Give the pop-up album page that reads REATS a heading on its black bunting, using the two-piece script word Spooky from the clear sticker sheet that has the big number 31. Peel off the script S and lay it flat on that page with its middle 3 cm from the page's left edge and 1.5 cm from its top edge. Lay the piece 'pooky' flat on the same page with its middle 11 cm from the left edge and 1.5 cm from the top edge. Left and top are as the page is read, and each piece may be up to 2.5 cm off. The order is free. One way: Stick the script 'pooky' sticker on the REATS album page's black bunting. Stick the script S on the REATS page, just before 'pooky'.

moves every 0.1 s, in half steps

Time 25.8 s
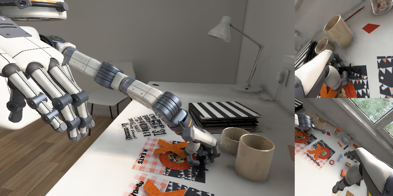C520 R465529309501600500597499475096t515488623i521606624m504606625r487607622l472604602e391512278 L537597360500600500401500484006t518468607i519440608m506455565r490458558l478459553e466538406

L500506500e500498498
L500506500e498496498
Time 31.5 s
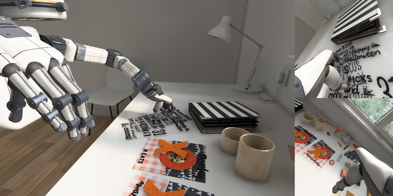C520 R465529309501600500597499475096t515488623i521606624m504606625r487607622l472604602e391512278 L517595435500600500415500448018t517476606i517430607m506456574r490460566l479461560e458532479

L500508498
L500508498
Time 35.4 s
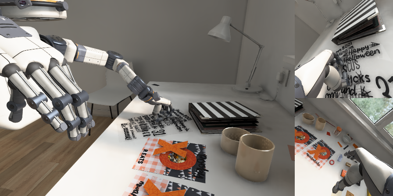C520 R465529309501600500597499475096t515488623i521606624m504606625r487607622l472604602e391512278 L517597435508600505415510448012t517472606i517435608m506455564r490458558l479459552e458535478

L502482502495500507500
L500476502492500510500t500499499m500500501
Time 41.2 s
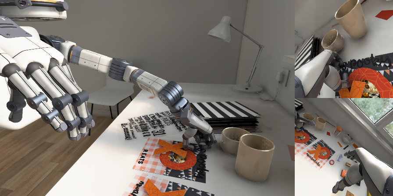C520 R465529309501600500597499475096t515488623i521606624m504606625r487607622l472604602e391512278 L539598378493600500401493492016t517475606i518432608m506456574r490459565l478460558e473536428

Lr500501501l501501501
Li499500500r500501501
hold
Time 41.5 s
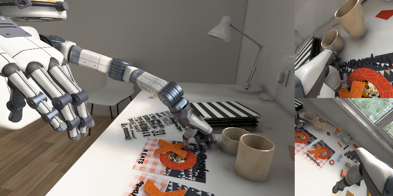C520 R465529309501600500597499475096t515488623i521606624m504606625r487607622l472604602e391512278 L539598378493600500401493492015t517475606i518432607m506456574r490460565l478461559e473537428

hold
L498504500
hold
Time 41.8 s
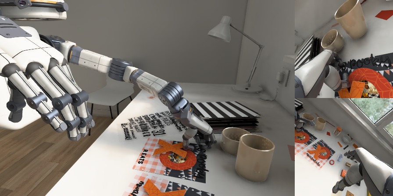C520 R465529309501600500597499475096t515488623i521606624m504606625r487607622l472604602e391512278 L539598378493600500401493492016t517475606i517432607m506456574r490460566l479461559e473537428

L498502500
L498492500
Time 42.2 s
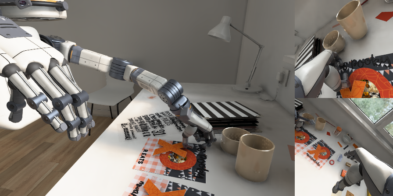C520 R465529309501600500597499475096t515488623i521606624m504606625r487607622l472604602e391512278 L538595378493600500401493492016t517475606i517432608m506456574r490460566l479461559e474536429

L495452507500502500500
L492440518500504498500
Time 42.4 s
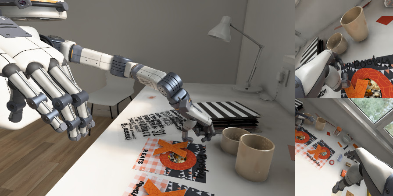C520 R465529309501600500597499475096t515488623i521606624m504606625r487607622l472604602e391512278 L538591379493600500401493492016t517475606i517432608m506456574r490460566l479461559e474534432

L486434530500508498500
L481434545500510498500
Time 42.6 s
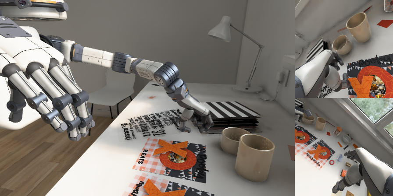C520 R465529309501600500597499475096t515488623i521606624m504606625r487607622l472604602e391512278 L536581383495600500400495496016t517475606i517432608m506456574r490460566l479461559e475532438

L475442555499514496500e496476583
L470456562499516496500e487476591
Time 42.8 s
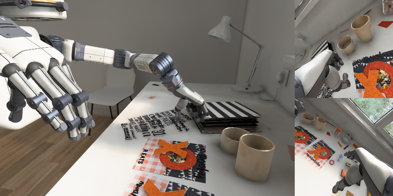C520 R465529309501600500597499475096t515488623i521606624m504606625r487607622l472604602e391512278 L533575390497600500400497502016t517475606i517432608m506456574r490460566l479461559e475529447

L469466566499516496500e480484586
L474478557500514498500
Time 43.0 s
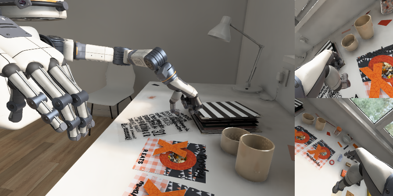C520 R465529309501600500597499475096t515488623i521606624m504606625r487607622l472604602e391512278 L530572397499600499400499507016t517475606i517432608m506456574r490460566l479461559e472527457

L478486548502512498500
L483492534502508498500
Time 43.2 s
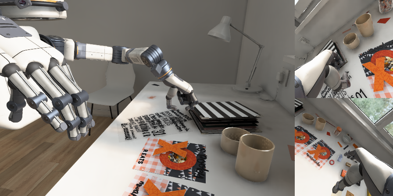C520 R465529309501600500597499475096t515488623i521606624m504606625r487607622l472604602e391512278 L528571402500600500401500511016t517475606i517432608m506456574r490460566l479461559e470527464

L489494523500506500500
hold
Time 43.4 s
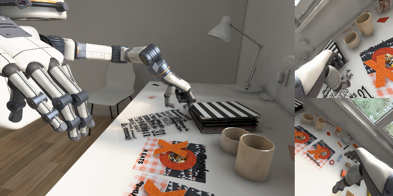C520 R465529309501600500597499475096t515488623i521606624m504606625r487607622l472604602e391512278 L527570404500600500401500513016t517475606i517432608m506456574r490460566l479461559e468527467

L498500502500500500500
hold
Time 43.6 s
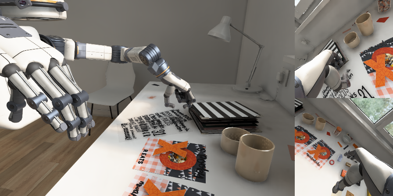C520 R465529309501600500597499475096t515488623i521606624m504606625r487607622l472604602e391512278 L527570404500600500401500513016t517475606i517432608m506456574r490460566l479461559e468527467

hold
hold
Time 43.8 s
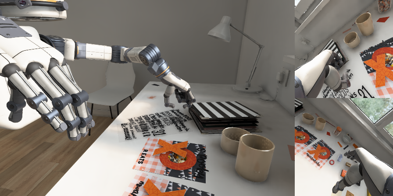C520 R465529309501600500597499475096t515488623i521606624m504606625r487607622l472604602e391512278 L527570404500600500401500513016t517475606i517432608m506456574r490460566l479461559e468527467

hold
hold
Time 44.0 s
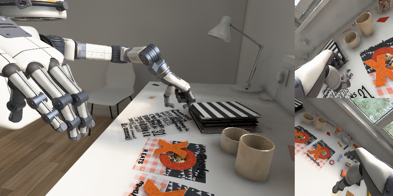C520 R465529309501600500597499475096t515488623i521606624m504606625r487607622l472604602e391512278 L527570404500600500401500513016t517475606i517432608m506456574r490460566l479461559e468527467

hold
hold
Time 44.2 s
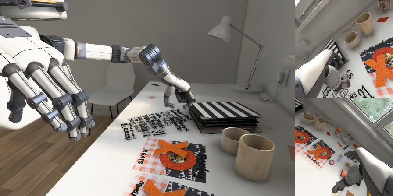C520 R465529309501600500597499475096t515488623i521606624m504606625r487607622l472604602e391512278 L527570404500600500401500513016t517475606i517432608m506456574r490460566l479461559e468527467

hold
hold
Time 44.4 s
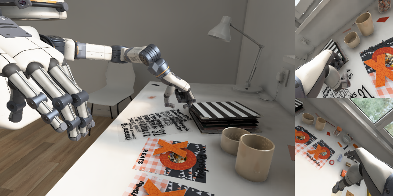C520 R465529309501600500597499475096t515488623i521606624m504606625r487607622l472604602e391512278 L527570404500600500401500513016t517475606i517432608m506456574r490460566l479461559e468527467

done
